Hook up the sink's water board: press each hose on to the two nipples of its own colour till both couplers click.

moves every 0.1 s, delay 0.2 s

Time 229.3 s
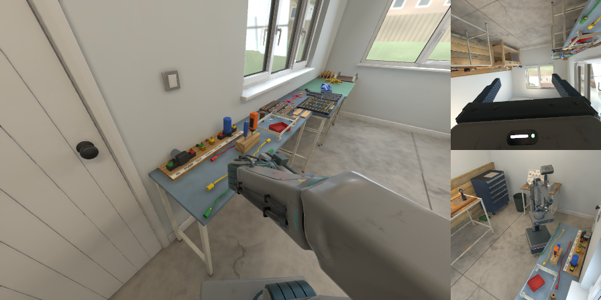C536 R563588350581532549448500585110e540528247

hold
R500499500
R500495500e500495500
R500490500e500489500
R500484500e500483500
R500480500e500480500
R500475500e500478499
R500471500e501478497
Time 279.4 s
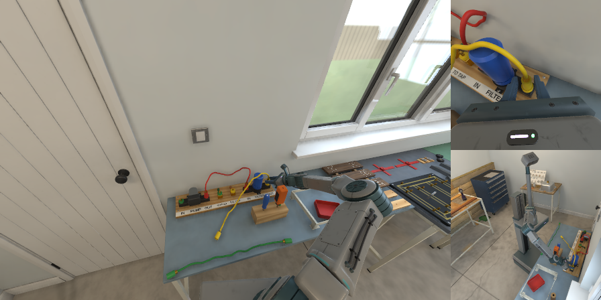C536 R575691429443561556570500571034e613601327

R522457477497502500512
R518452477493504500500e487443482
R511449479488507499500e473435488
R506447481485508498500
R502449481483510498500
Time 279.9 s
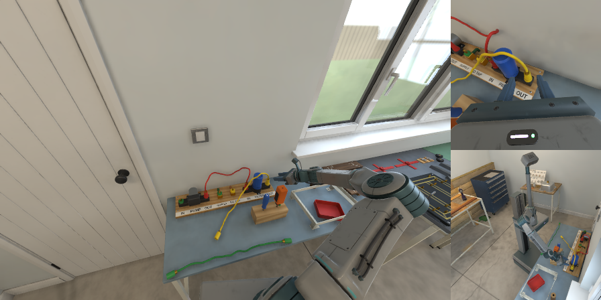C536 R584670418447565554574505567046e610578317

R498453481482510497500
R491462480482510497500
R483473480482510497500
R474486478482510496500
R465497477482510496500
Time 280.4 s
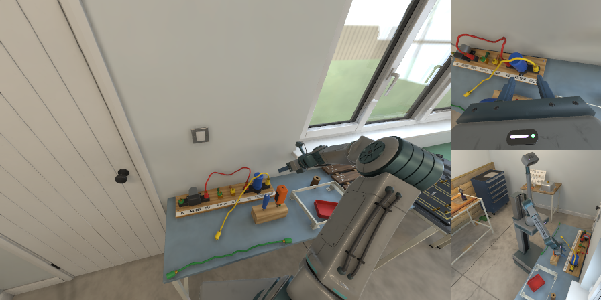C536 R582648409459581541585519549046e588552314

R457506475482509495500
R453514475482509495500
R450518475482509495500
R449519475483509495500
R449518474483509495500
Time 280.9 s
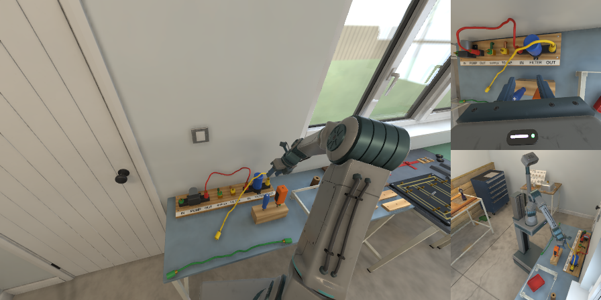C536 R562651397471594520593523527046e566543316

R450518474483509495500
R450518474483509495500
R450519474483509495500
R450520474483510496500
R452523474483511496500
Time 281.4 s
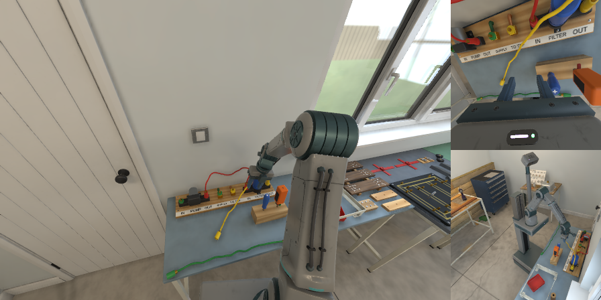C536 R536660384481598496598520506046e549543322

R455528473483511496500
R457532473483511496500
R461536474483512497500
R464539474484512497500
R468542475485513498500
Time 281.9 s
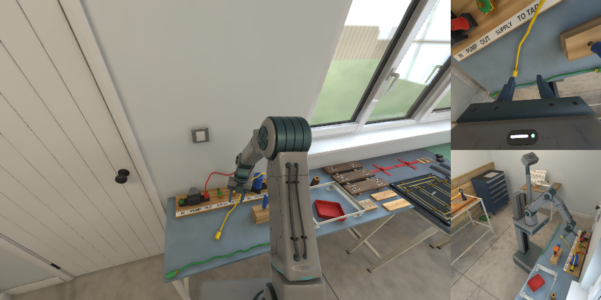C536 R514675371484594471598511482046e536552333

R471543476487513498500
R477538480489511498500
R483528485492508499500
R489517491495505499500
R495508495497503500500
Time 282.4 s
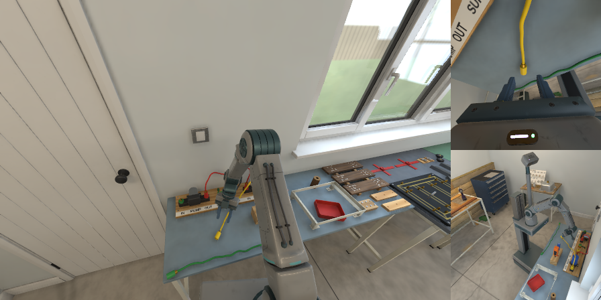C536 R501694360480587455593501462046e528567345

R498503498
R499501499
hold
hold
hold
R498507494500501500500
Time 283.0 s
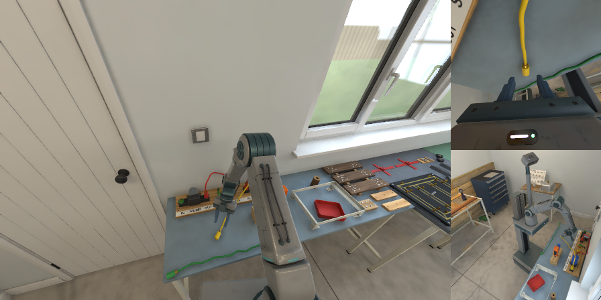C536 R499696359479586453592500460046e527569347

R495514488500502500500
R493521483500503499500
R493522485
R495522487500502500500
R496519492
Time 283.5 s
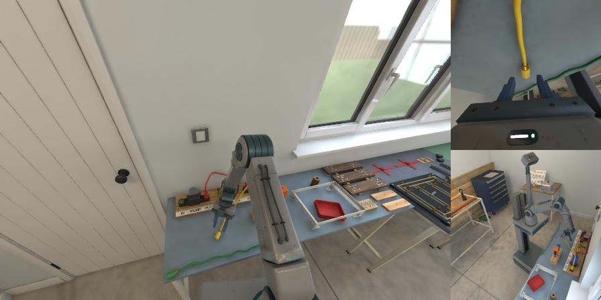C536 R497703354479586454590499457046e526572348

R498517495
R497515496
R498511497
hold
R500501500500500500460
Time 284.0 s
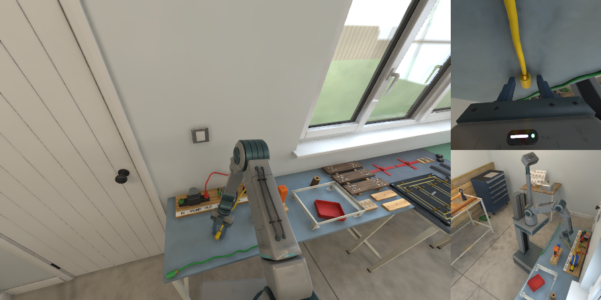C536 R496711350478586454590500456046e525578352

R500501500500500500460
R499501500500500500463
hold
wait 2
R500490500504499500500
R500478502508498499500
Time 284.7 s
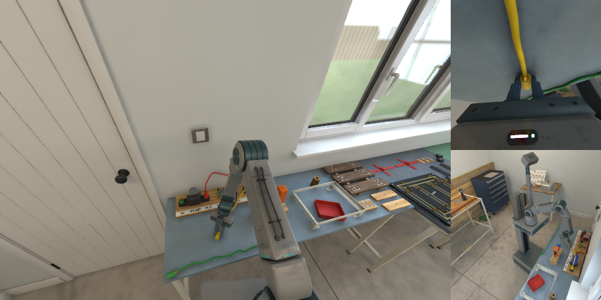C536 R496711351478586454590499456021e524579352

R500462504513496498500
R500454505516495497500
R501451508518494497500
R503456511519494497500
R507464517519494497500
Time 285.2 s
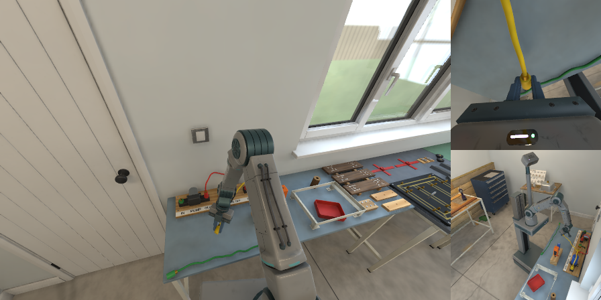C536 R496694353483595472593506463021e523558337

R509471520519494497500
R510475523519494497500
R510478525520494497500
R511481526520495497500
R511483526520495497500
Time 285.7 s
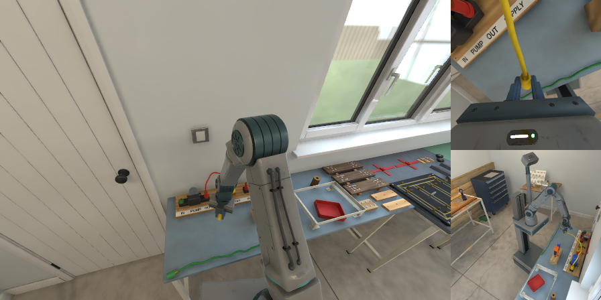C536 R500679363489599504596511476021e522544321

R511485528520494497500
R512487530519494497500
R512490532519494497500
R513493533520495497500
R513497534520494497500
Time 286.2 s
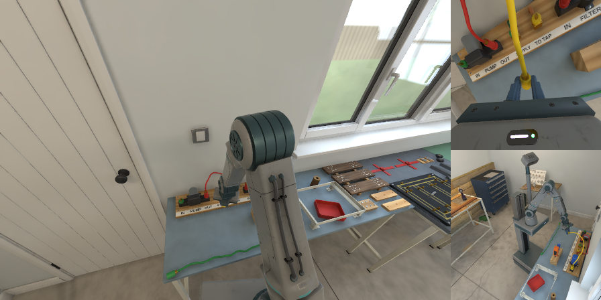C536 R505672377492593535599512490021e520540314

R513499535520494497500
R514502536520494497500
R514503537520495497500
R513508538519495497500
R513513540519495497500
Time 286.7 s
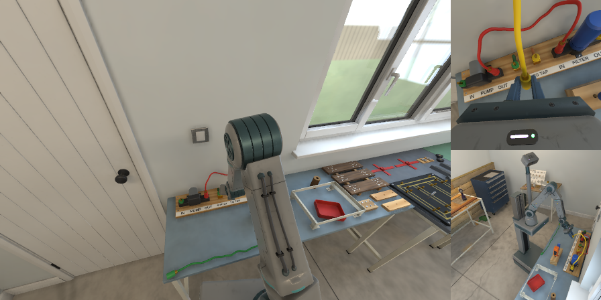C536 R512671395492577564600508503021e517546322

R511520542519495498500
R509525541518495498500
R507524533514496498500
R504519522509497499500
R502510511
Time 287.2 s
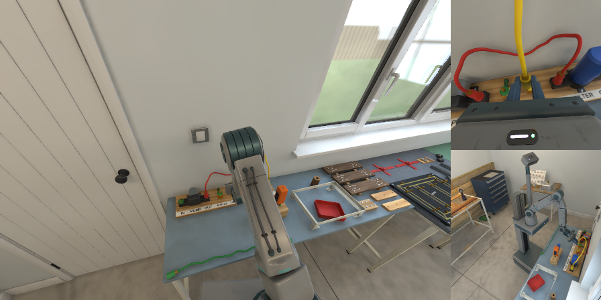C536 R517681414488555583599501513021e514565340

R501505505502500500500
hold
R500501501
hold
hold
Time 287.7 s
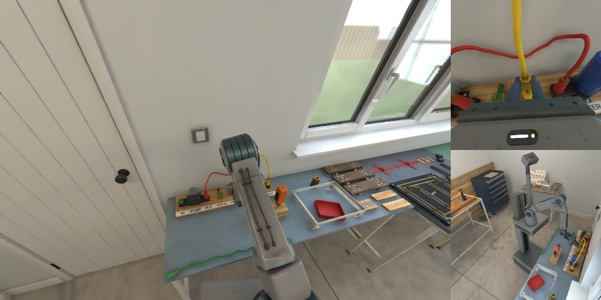C536 R517684417488551585599500515021e514570344

hold
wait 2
R500507498
R501513497500499500500
R501516497
R501514498
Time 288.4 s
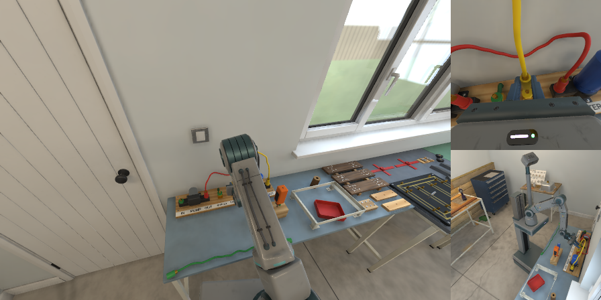C536 R518686417487551585599500515021e514572345

R499512499
R499511500
R500507500
hold
hold
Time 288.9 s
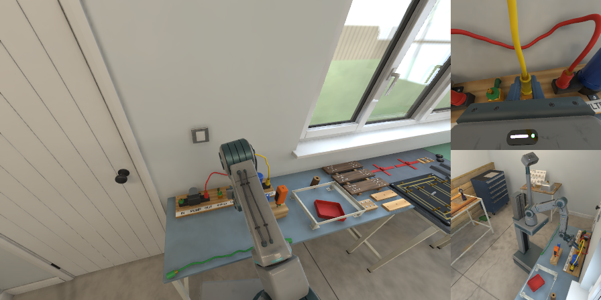C536 R517692417487551585599500515021e513577348

R501507499
R500512500
R500515501498500500500
R500516502497500499500
R500518502496500499500
R500518503
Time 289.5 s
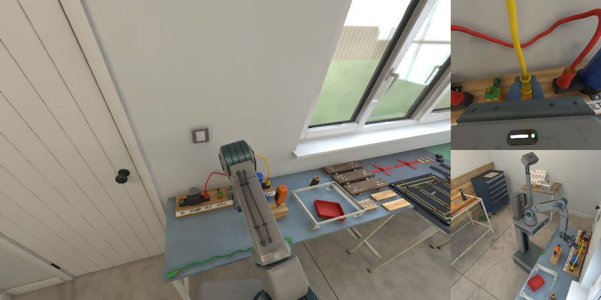C536 R517693418486550586599500516021e513579350

hold
R500513502
R500507501497501500500
R500501499498501500500e496498498
R500499499499500500500
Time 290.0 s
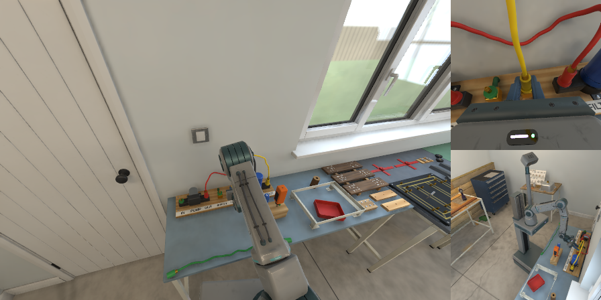C536 R517694418487550585599500516021e513580350

R501497498
hold
hold
R501497498500500500513
hold
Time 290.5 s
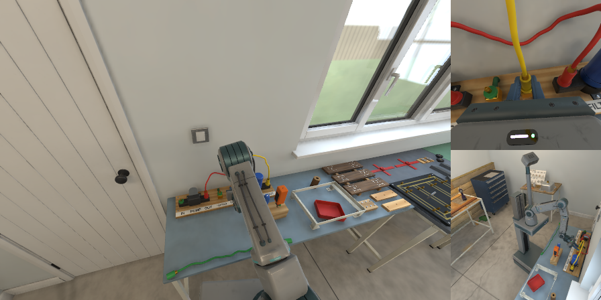C536 R517694417487551585599500516021e512579348

hold
R500499500
R500499499
R501494490
R502488478499501500512
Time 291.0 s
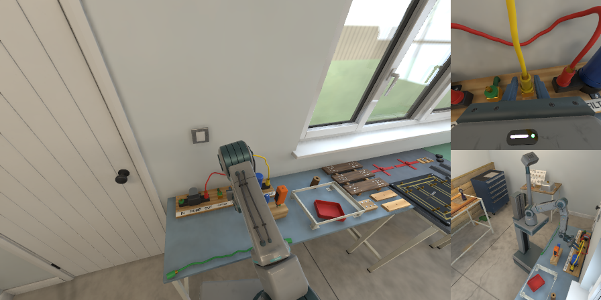C536 R518694417487551585599500516034e512579348

R498484466496503502500
R492484459492505504500
R485490460487508506500
R479496466485510508500
R476500470483510508500
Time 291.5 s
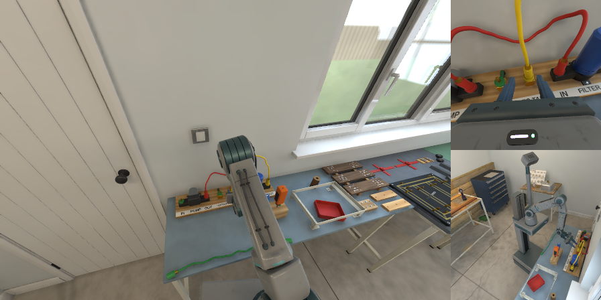C536 R516687402489556582599504511046e512566340

R475501471483510508500
R476500471483510508500
R476501471483511508500
R475501470483510508500
R474500469483510508500
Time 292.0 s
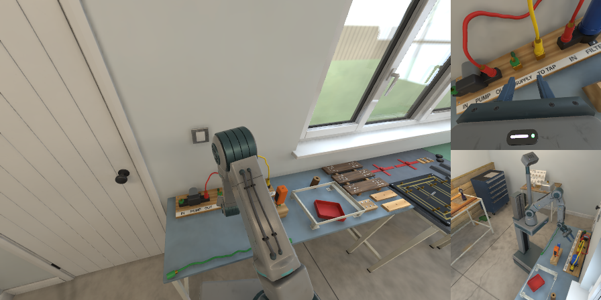C536 R504687387493576565598518489046e510556330

R475500468483510508500
R474500468484511508500
R474501466484511508500
R473501464483510508500
R473502462483510509500
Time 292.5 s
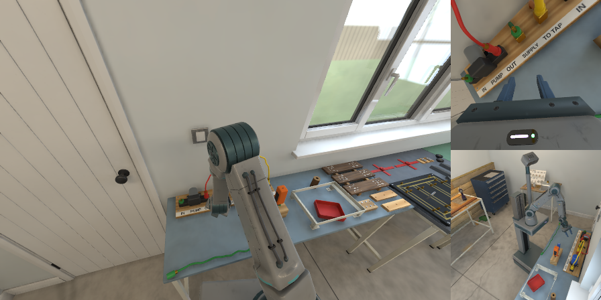C536 R491688372491590543590525465046e508550323

R472502461483510509500
R471503459483510508500
R470502458483510508500
R470503456484510508500
R470503455483510508500
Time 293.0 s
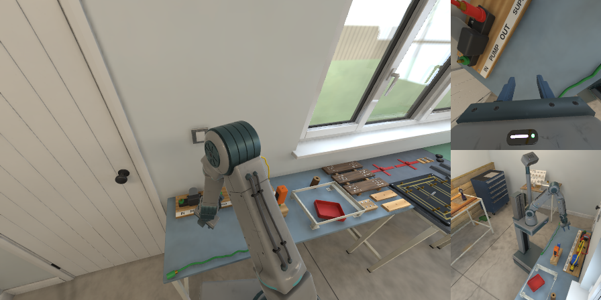C536 R477689352483597518578524443046e508549321

R470503455483510508500
R469502455483510509500
R471503456484511509500
R472504458483511509500
R478510463483510508500
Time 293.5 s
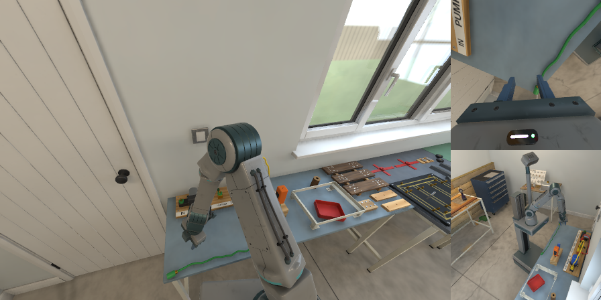C536 R462690330470595494564515424046e512553328

R485514469484509508500
R493515479488508507500
R498512488492506505500
R500508494495503503500
R500505498
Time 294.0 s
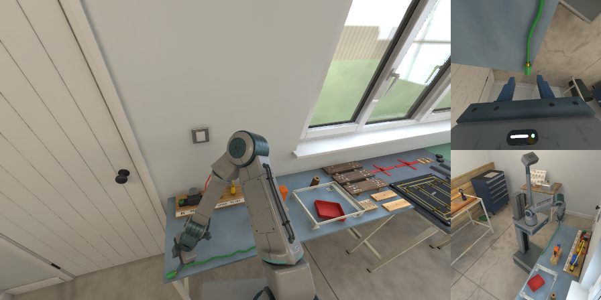C536 R453696314456587478549502413046e525573348

hold
R500501500
hold
hold
hold
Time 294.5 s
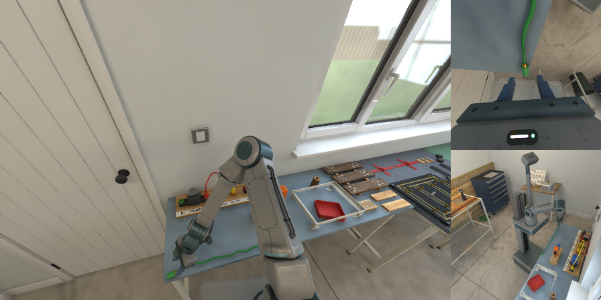C536 R453697313455586475548500412046e527576351

R495506497498501499494
R489513495496502499500
R486519493495502498500
R487520494496502498500
R491519495
R493518497499501500500
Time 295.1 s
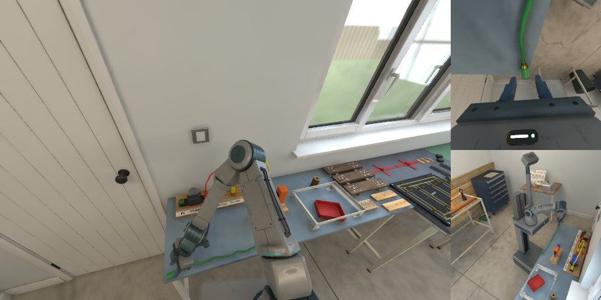C536 R449704311456585472546494411040e520583353

R495517498499500500500
R496515498
R498510499
R500504500
hold
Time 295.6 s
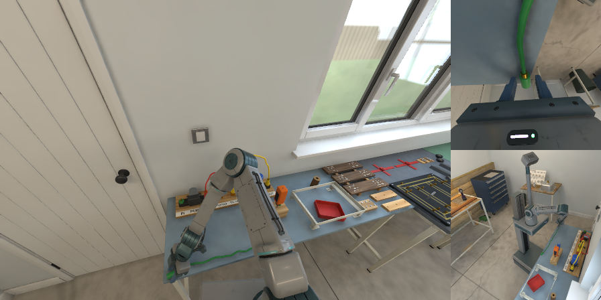C536 R446712310456585471545492411040e518592356

hold
hold
R500501500500500500460
hold
hold
hold
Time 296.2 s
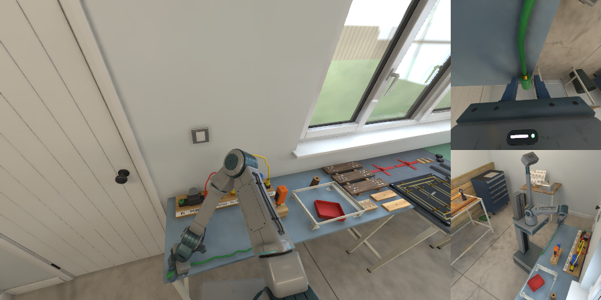C536 R446712310456585471545493411021e518593356

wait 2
R501496502503498499500
R502491506507496497500
R503485509511492495500
R503481512514490493500
R503478514516489493500
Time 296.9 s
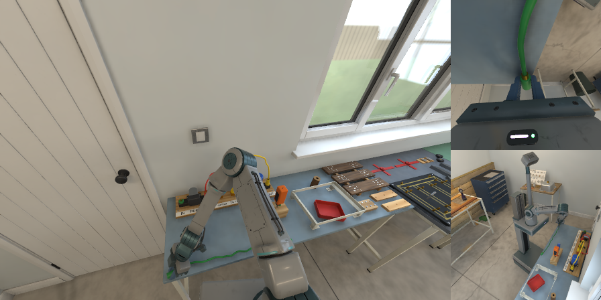C536 R447710311459588474548497412021e512583351

R503476515516489493500
R504477516516489493500
R501477518517489492500
R497477523517489492500
R490476529517489493500
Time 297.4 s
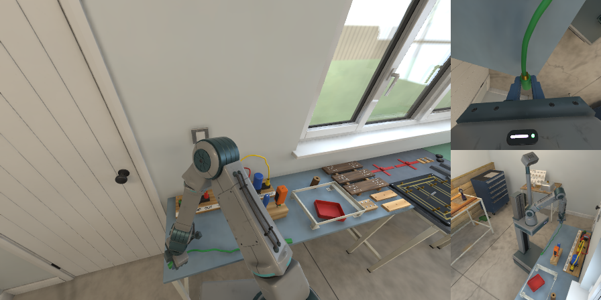C536 R448699319473596492564512424021e493558321

R484477537517490494500
R479477543517490494500
R475477548518490493500
R473477550518489493500
R472477551518489493500
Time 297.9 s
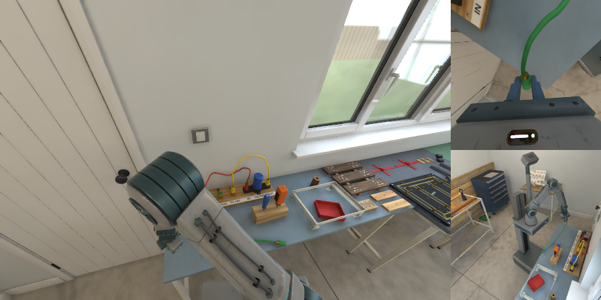C536 R441686336483597516578523443021e476554289

R473478551518490494500
R476479550518490494500
R481481548518490494500
R488485547518490494500
R495489545518490494500
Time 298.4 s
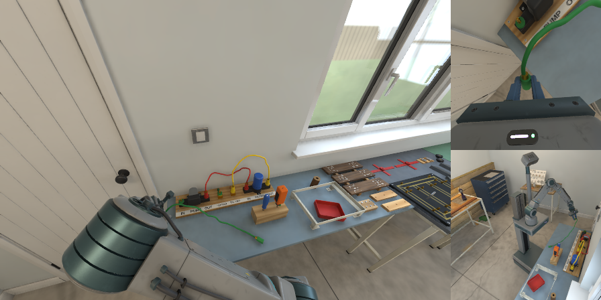C536 R429675361488590542590528466021e465563279

R504493542518490494500
R511496540518490494500
R520500537518491494500
R524504535518491494500
R526508533517490493500
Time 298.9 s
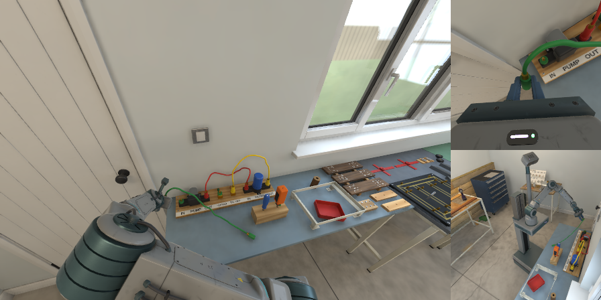C536 R429670382488575565596524490021e460572280

R523513530516490492500
R518522523514490490500
R511528516512489489500
R506527509509491491500
R503521505506494494500
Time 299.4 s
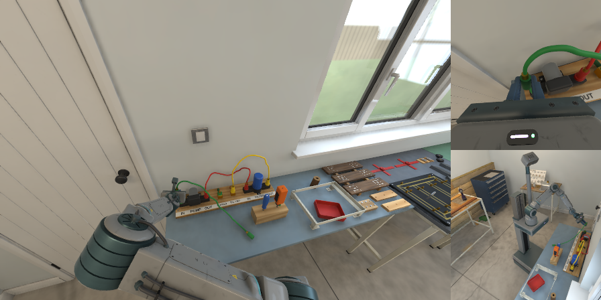C536 R439677396484557581599510512021e454585286

R500512502503497496500
R500506500
R500502500
hold
hold
